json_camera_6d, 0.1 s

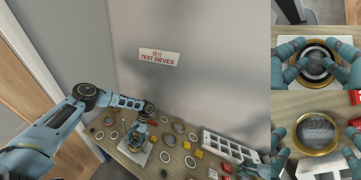R 576 438 436, 1 79 61, -70 -43 57, 87, tips 19 -51 131, 19 51 131, -19 52 131, -19 -51 131. L -9 301 517, -32 94 6, -85 -32 41, 27, tips 19 22 131, 19 -21 131, -19 -19 130, -19 18 130. Base. Camera 662, 0 -79 -61
{"right": {"position": [0.576, 0.438, 0.436], "rotation": [-0.717, 0.427, -0.552, -0.697, -0.433, 0.571], "gripper": 0.087, "thumb": [0.019, -0.051, 0.131], "index": [0.019, 0.051, 0.131], "middle": [-0.019, 0.052, 0.131], "ring": [-0.019, -0.051, 0.131]}, "left": {"position": [-0.009, 0.301, 0.517], "rotation": [-0.407, -0.080, -0.910, -0.854, -0.319, 0.411], "gripper": 0.027, "thumb": [0.019, 0.022, 0.131], "index": [0.019, -0.021, 0.131], "middle": [-0.019, -0.019, 0.130], "ring": [-0.019, 0.018, 0.130]}, "base": [0.000, 0.000, 0.000]}

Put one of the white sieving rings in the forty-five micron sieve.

{"right": {"position": [0.577, 0.451, 0.446], "rotation": [-0.717, 0.426, -0.552, -0.697, -0.432, 0.572], "gripper": 0.087, "thumb": [0.019, -0.052, 0.130], "index": [0.019, 0.051, 0.131], "middle": [-0.019, 0.051, 0.131], "ring": [-0.019, -0.052, 0.131]}, "left": {"position": [-0.009, 0.303, 0.519], "rotation": [-0.407, -0.079, -0.910, -0.854, -0.319, 0.410], "gripper": 0.027, "thumb": [0.019, 0.022, 0.131], "index": [0.019, -0.021, 0.131], "middle": [-0.019, -0.065, 0.128], "ring": [-0.019, 0.065, 0.128]}, "base": [0.000, 0.000, 0.000]}
